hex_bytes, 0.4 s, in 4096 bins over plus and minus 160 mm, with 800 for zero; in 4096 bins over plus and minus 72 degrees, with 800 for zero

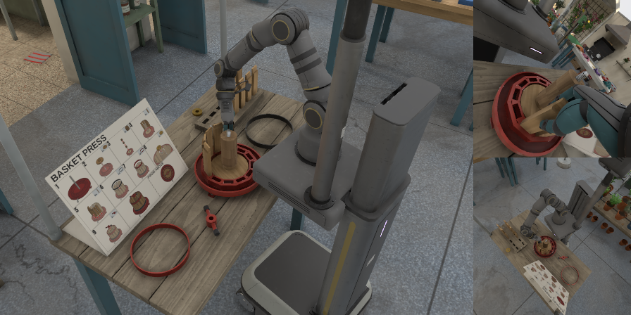R -28 977 1115, 1 100 0, -4 0 -100, 10, tips 12 26 105, 18 48 106, 3 49 105. Base. Camera 1108, 0 70 71, 100 0 0

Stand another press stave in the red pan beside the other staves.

800800800800800800C6D7F97B08048028408057FE84D807800800800
